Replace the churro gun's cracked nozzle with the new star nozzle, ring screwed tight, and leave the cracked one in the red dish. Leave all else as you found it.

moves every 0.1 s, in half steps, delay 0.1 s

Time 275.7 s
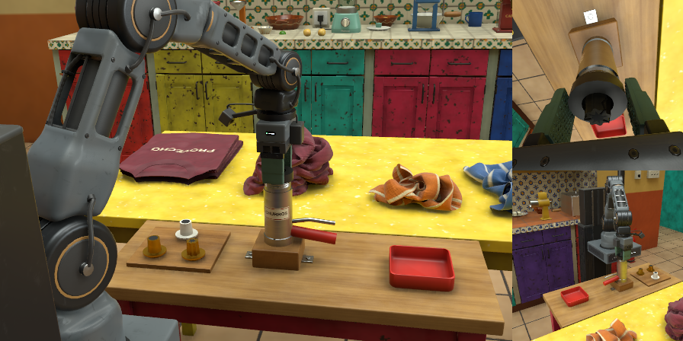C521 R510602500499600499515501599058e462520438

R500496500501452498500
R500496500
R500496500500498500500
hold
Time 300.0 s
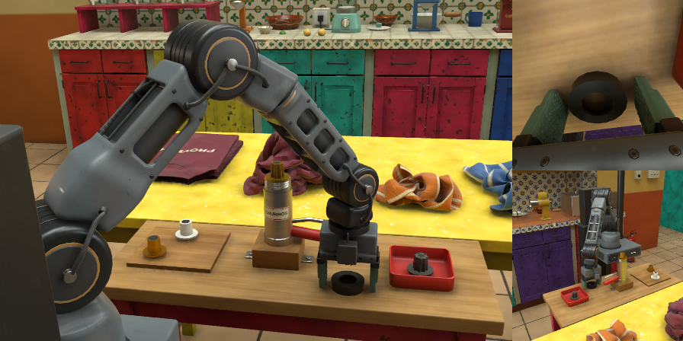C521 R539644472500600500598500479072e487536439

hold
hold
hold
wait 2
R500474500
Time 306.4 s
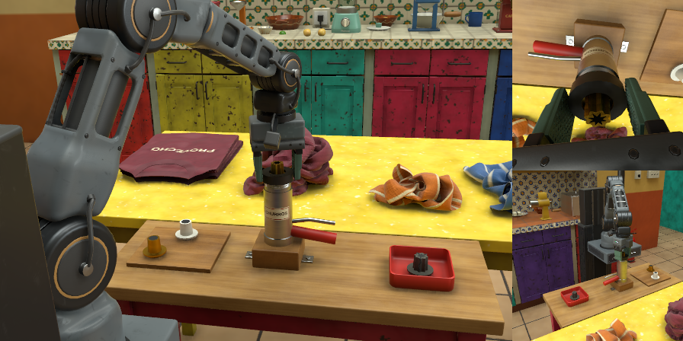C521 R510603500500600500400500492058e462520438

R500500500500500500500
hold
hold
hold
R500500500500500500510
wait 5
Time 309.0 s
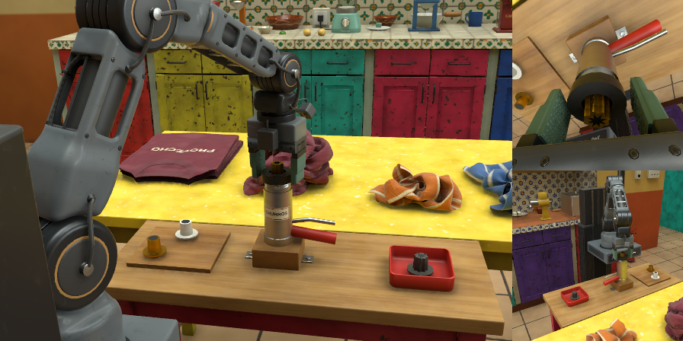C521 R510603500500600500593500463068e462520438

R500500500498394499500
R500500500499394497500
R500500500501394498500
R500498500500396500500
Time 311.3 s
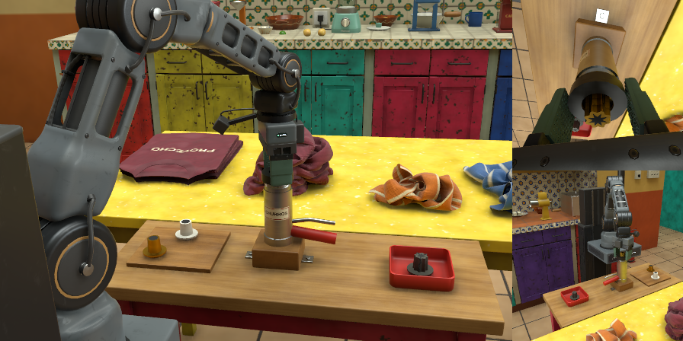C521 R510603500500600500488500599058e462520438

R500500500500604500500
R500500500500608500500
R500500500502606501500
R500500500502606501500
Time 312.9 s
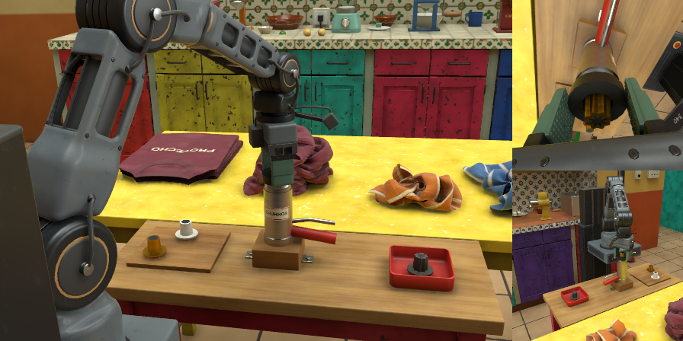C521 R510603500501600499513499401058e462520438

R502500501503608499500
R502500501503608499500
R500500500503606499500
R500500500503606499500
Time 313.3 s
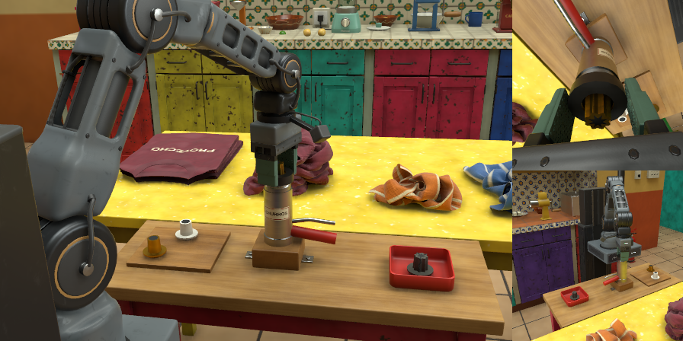C521 R510603500500600499438499422058e462520438

R500500500501606498500
R500500500501590498500
R500500500501548498500
R500500500501514498500
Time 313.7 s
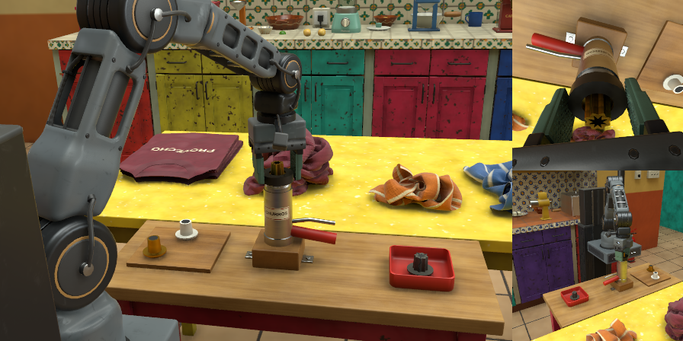C521 R510603500500600500401499485058e462520438

hold
hold
R500500500501500498510
hold
hold
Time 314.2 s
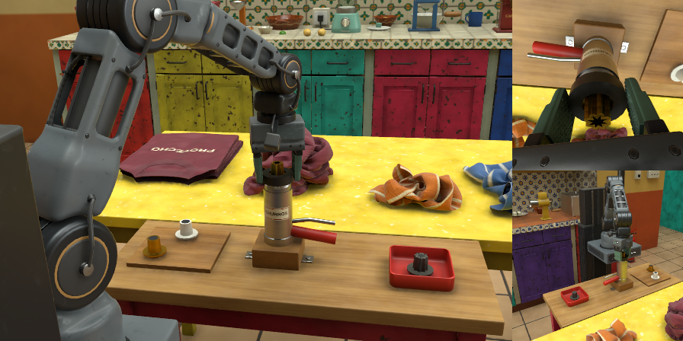C521 R510603500500600500400500492058e462520438

hold
R500500500498484499500
R500500500498442499500
R500500500500408500500
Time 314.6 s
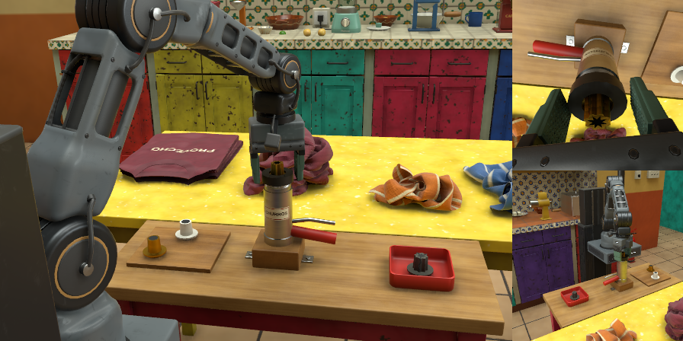C521 R510603500500600500401500487068e462520438

R500500500500396500500
R500500500500394500500
R500500500500396500500
R501500498501396498500
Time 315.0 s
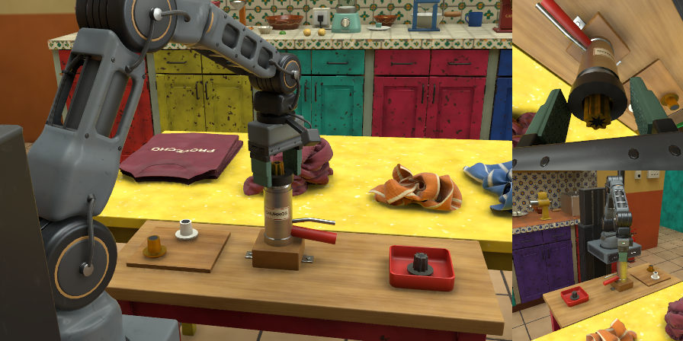C521 R510603500500600500428500430068e462520438

R503500499499394497500
R500500500498392499500
R499500502498394499500
R500500500500394500500
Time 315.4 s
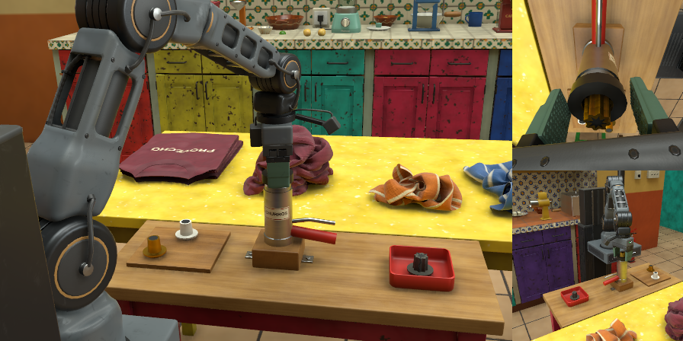C521 R510603500500600500510500400068e462520438

R500498500500394500500
R500500500500394500500
R500500500498392499500
R500500500498394499500
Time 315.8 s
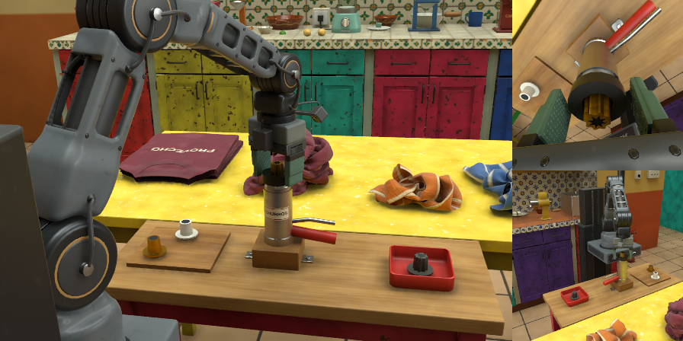C521 R510603500500600500578500437068e462520438

R500500500500396500500
R500500500500394500500
R500500500501392498500
R500500500501392498500
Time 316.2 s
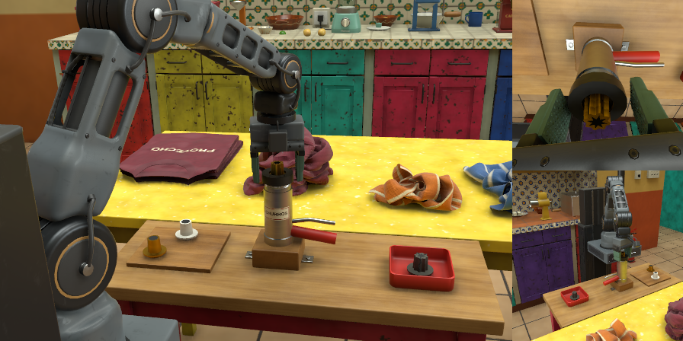C521 R510603500500600500600500502068e462520438

R500500500498392499500
R500500500498394499500
R500500500500394500500
R500498500500394500500
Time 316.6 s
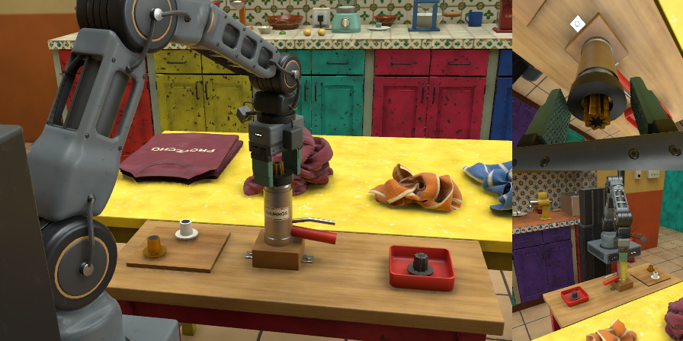C521 R510603500500600500560500580068e462520438

R500500500501394498500
R500500500501410498500
R500500500500452500500
R500500500500486500500
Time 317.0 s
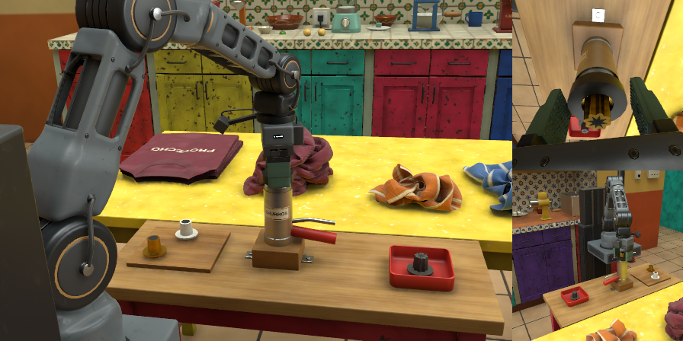C521 R510603500500600500489500599068e462520438

hold
R500498500500500500478
hold
hold
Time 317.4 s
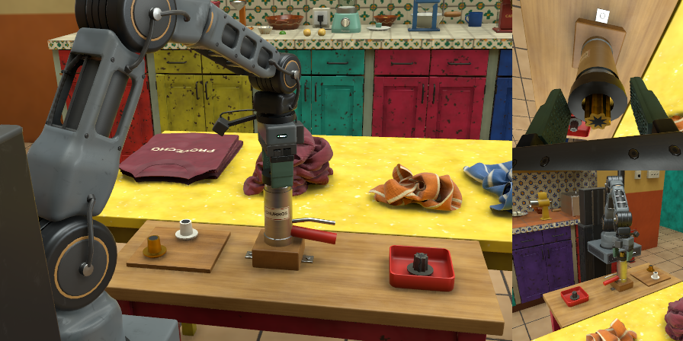C521 R510603500500600500483500599068e462520438

hold
hold
hold
hold
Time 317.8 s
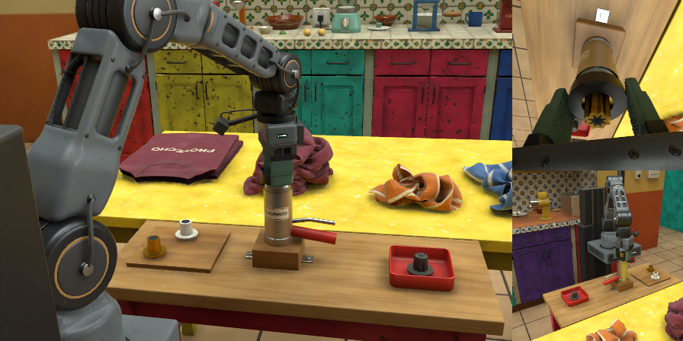C521 R510603500500600500483500599058e462520438

hold
R500500500500518500500
R500502500500558500500
R500502500500592500500
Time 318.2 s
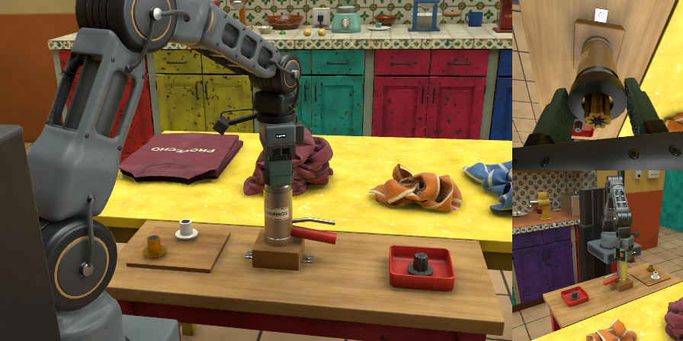C521 R510603500500600500488500599058e462520438

R500502500500604500500
R500502500502606501500
R500502500502608501500
R500502500502608501500
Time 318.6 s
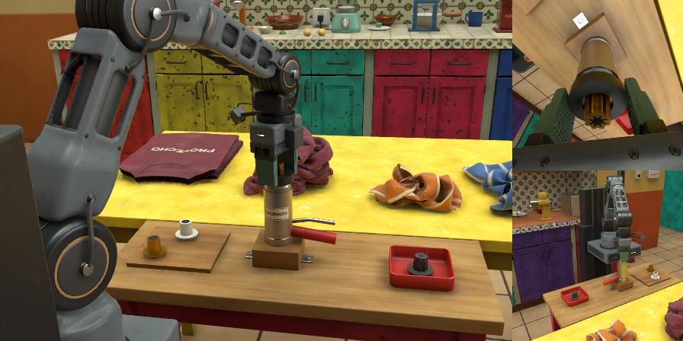C521 R510603500501600500565500576058e462520438

R500502500502606501500
R500502500502608501500
R500502500502606501500
R500502500502606501500
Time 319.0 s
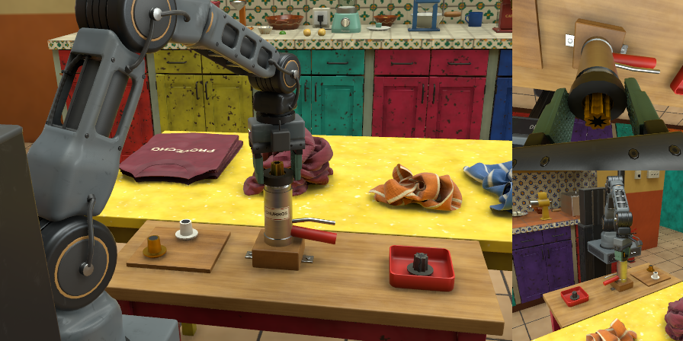C521 R510603500501600499600499506058e462520438

R502502501502608501500
R502502501502606501500
R502502501502606501500
R502502501502606501500
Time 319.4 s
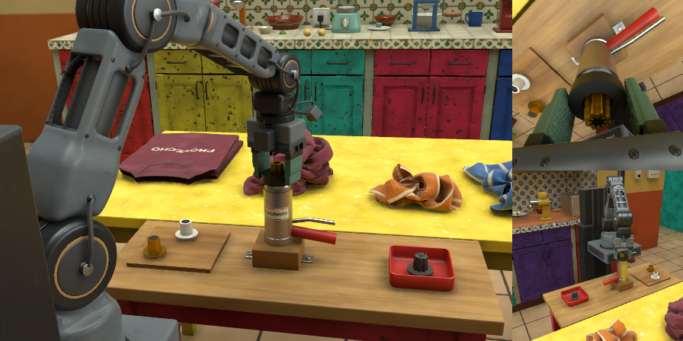C521 R510603500500600499574499433058e462520438

R502502501504608502500
R502502501503606499500
R502502501503606499500
R502502501504608500500
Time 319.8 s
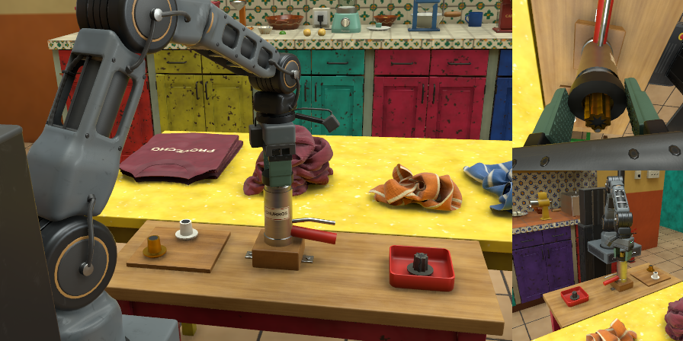C521 R510604500500600499503499400058e462520439

R502502501503606499500
R502502501503606499500
R502502501503606499500
R502502501503606499500
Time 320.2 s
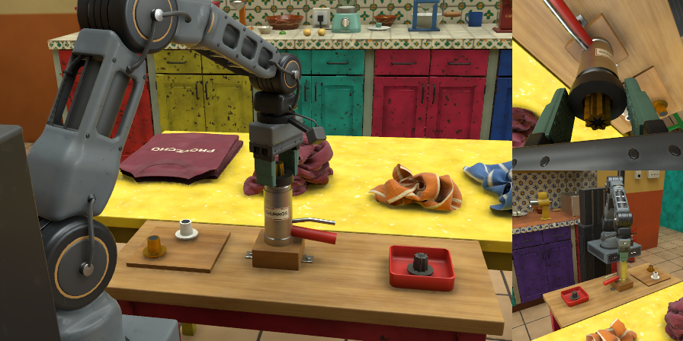C521 R510604500500600499431499428058e462520439

R502502501503606499500
R500502500503590499500
R501500498504550497500
hold
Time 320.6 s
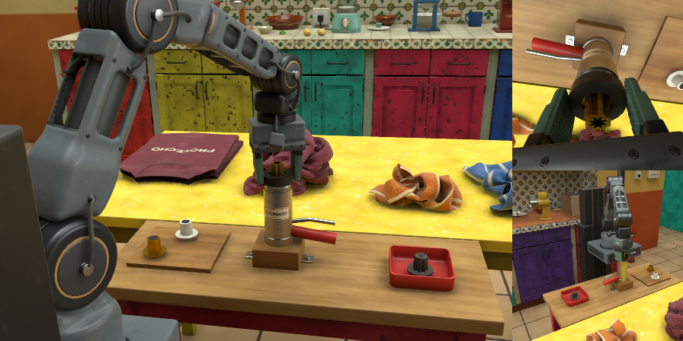C521 R510604500499600499401499490058e462520439

R501500498501502498500
hold
hold
R501500498501498498510
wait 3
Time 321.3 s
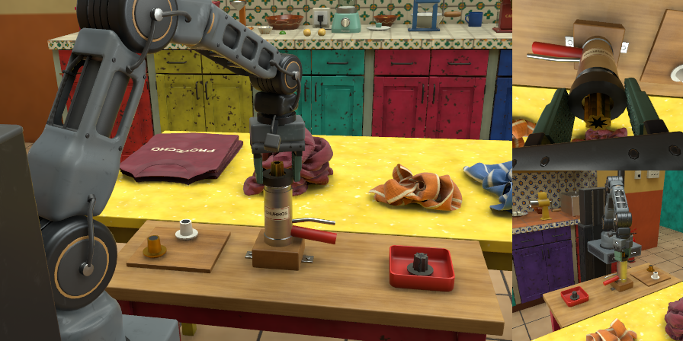C521 R510604500499600500400499492058e462520438

hold
hold
R501500503500484500500
R499500502498442499500
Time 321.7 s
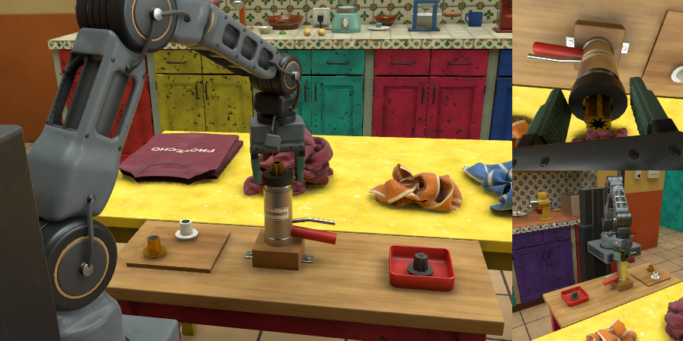C521 R510604500500600500400500492068e462520438

R500500500499408497500
R500500500501396498500
R500500500500394500500
R500500500500394500500
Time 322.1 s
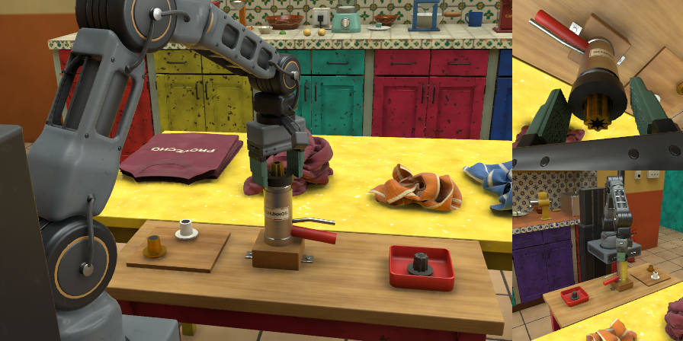C521 R510604500501600500421501438068e462520438

R500500500498392499500
R500500500498392499500
R500500500500394500500
R500500500500394500500
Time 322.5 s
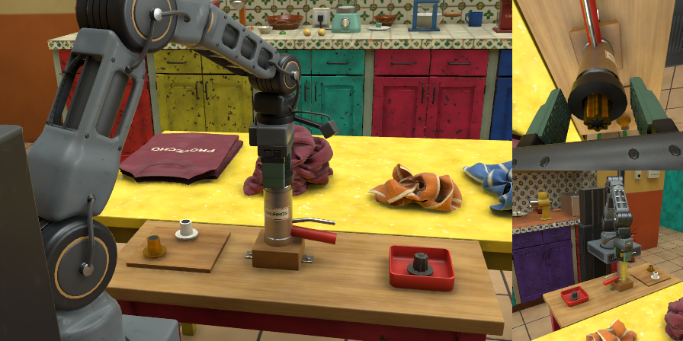C521 R510604500500600500490500401068e462520438

R500500500500392500500
R500500500498394499500
R500500500499394497500
R500500500501396498500
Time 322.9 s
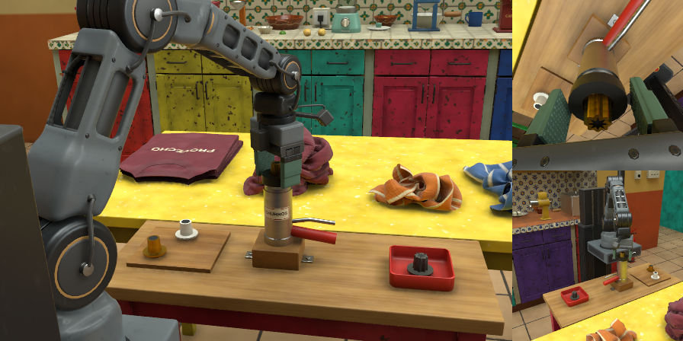C521 R510604500500600500557500417068e462520438

R500500500500394500500
R500500500498394499500
R500500500498394499500
R500500500500392500500
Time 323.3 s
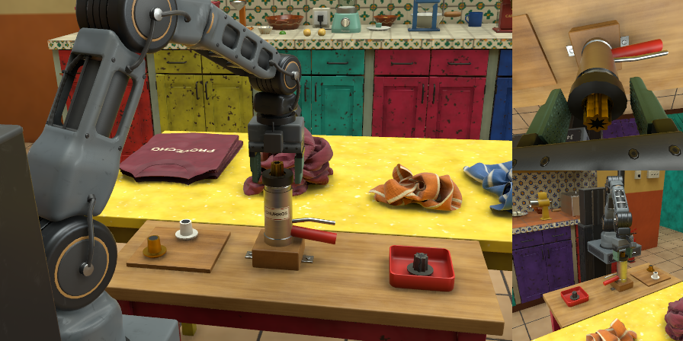C521 R510604500500600500600500491068e462520438

R500500500500392500500
R500500500500394500500
R500500500498394499500
R500500500499394497500
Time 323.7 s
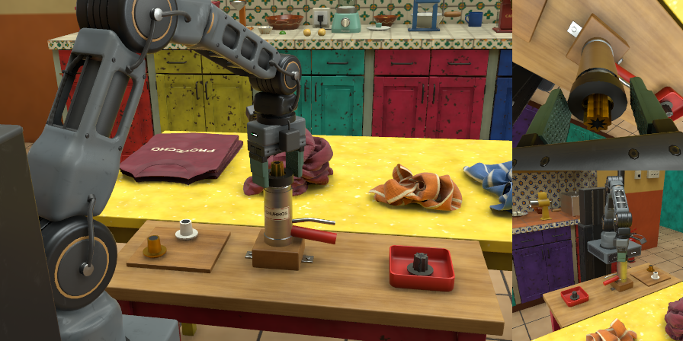C521 R510604500500600500575500566068e462520438

R500500500501394498500
R500500500500392500500
R500500500500410500500
R500500500500450500500
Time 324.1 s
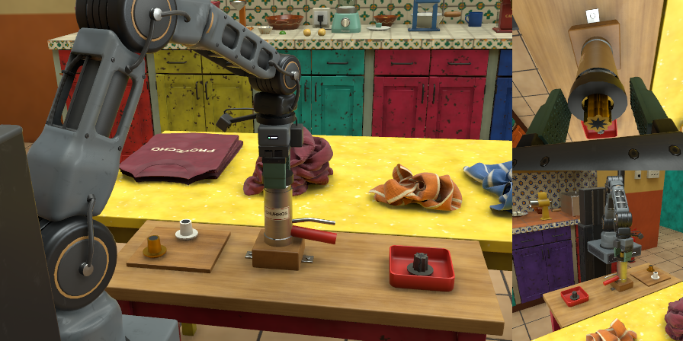C521 R510604500500600500505500600068e462520438

hold
hold
R500500500500502500478
hold
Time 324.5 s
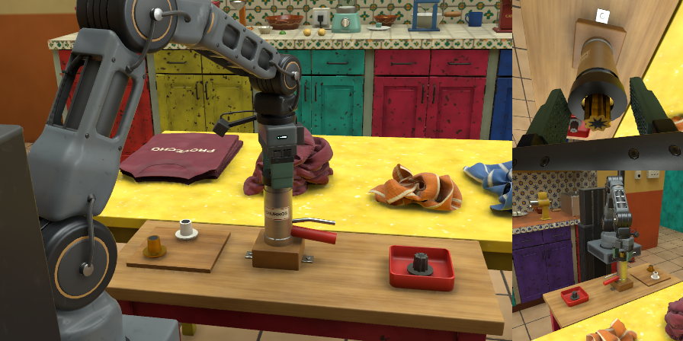C521 R510604500500600500483500599068e462520438

R500500500500500500500
hold
hold
hold
R500500500500516500500
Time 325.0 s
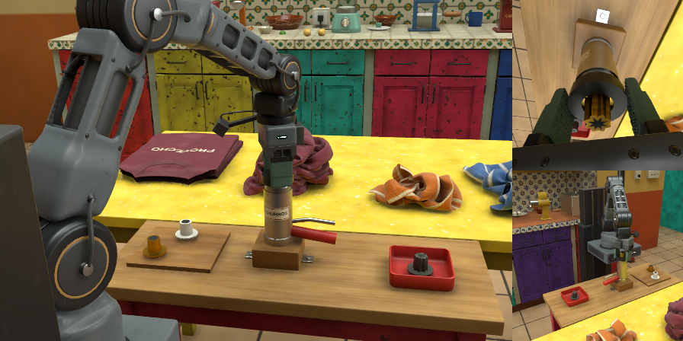C521 R510604500500600500483500599058e462520438

R500500500500558500500
R500500500500592500500
R500500500500604500500
R500500500502606501500
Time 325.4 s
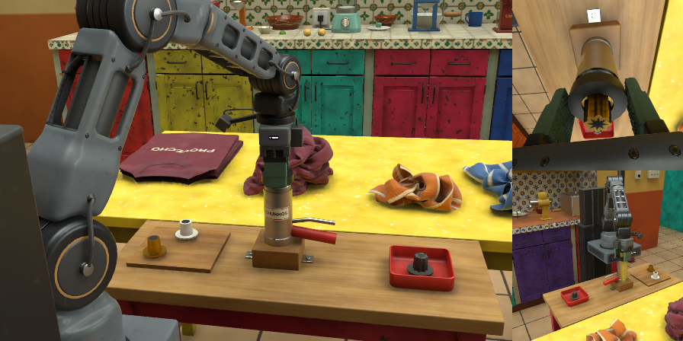C521 R510604500500600500511500599058e462520438

R500500500502606501500
R500500500502608501500
R500500500502606501500
R500500500502606501500
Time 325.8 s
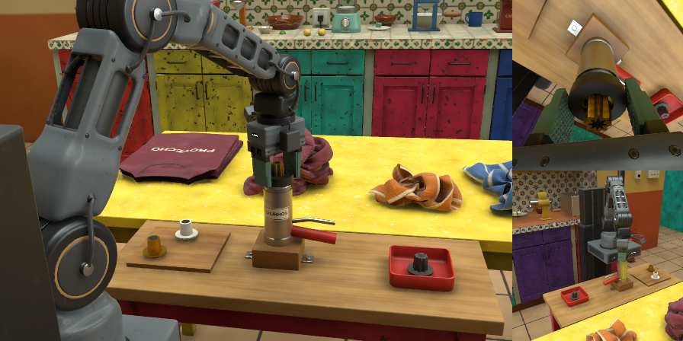C521 R510604500500600500579500561058e462520438

R500500500502608501500
R500500500502608501500
R500500500501606503500
R500500500501606503500
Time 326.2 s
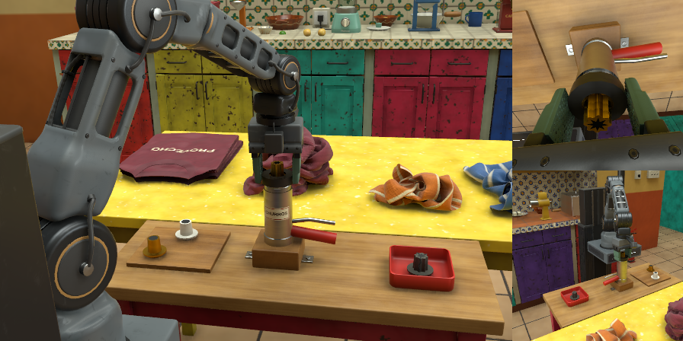C521 R510604500501600500597499476058e462520438

R500500500501606503500
R500500500501608503500
R500500500503608504500
R500500500504606502500
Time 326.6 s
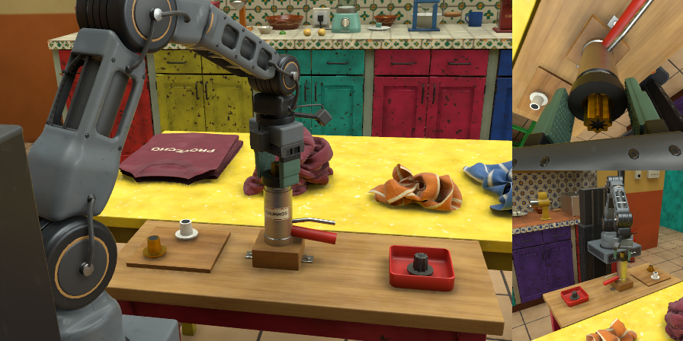C521 R510604500501600499551499414058e462520438

R500500500504606502500
R500500500504606502500
R500500500504606502500
R500500500503608499500
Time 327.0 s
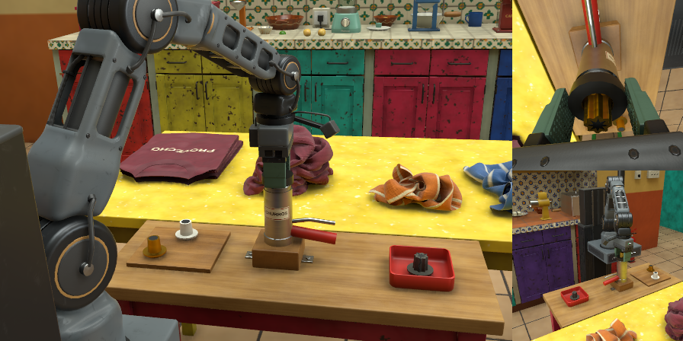C521 R510604500500600499475499403058e462520439

R500500500503606499500
R500500500503598499500
R500500500503574499500
R502500501503554499500
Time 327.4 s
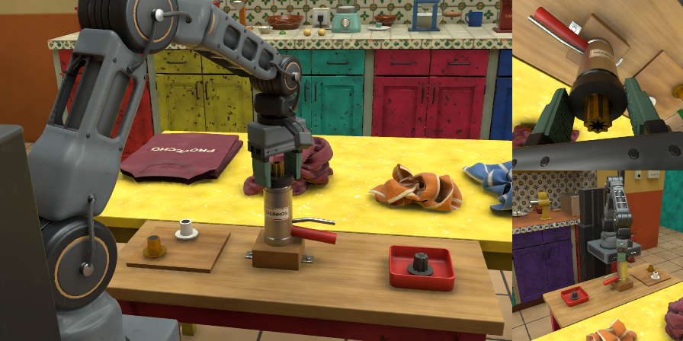C521 R510604500499600499414499449058e462520439

R502500501501546498500
R500500500501538498500
R502500501501522498500
hold
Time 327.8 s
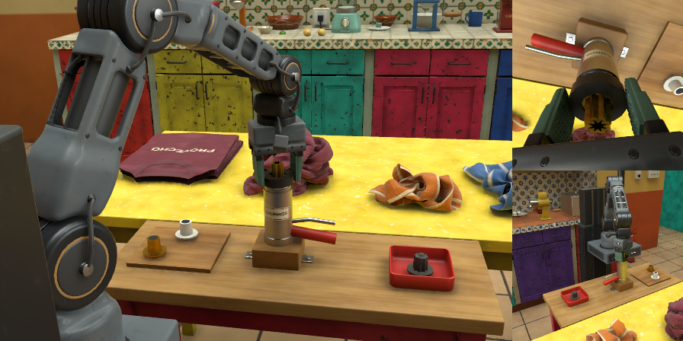C521 R510604500500600500402500480058e462520438

R500500500500506500500
hold
hold
R500500500500506500514
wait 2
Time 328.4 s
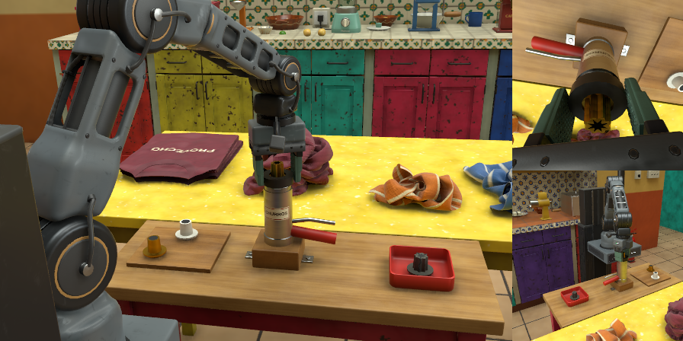C521 R510604500500600500401500483058e462520438

hold
hold
R500500500500500500500
R500490500500498500503
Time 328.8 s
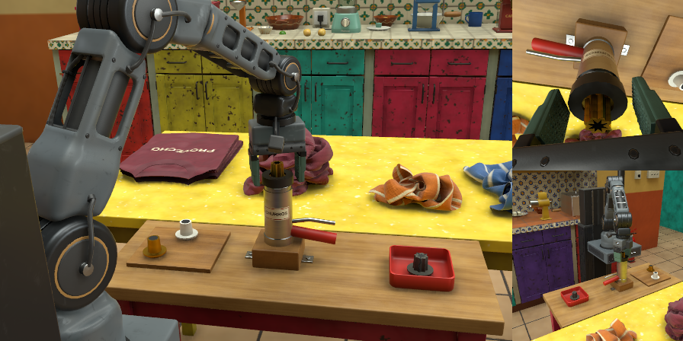C521 R510604500500600500401500485072e462520438

R500472500500496500500
R499448497500492500506
R498426492500488500500
R495414479500482500506
